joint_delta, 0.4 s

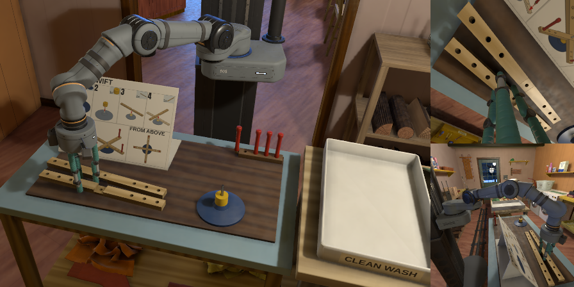R joints 26 19 70 51 -18 69 42, 558 -420 25, 1 0 -100, -96 28 -1, 43. Torso joints 714. Base. Camera 1429 -83 820, -81 3 -59, 0 100 6

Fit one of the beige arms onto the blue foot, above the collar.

R486504454537496510473489 B500500500
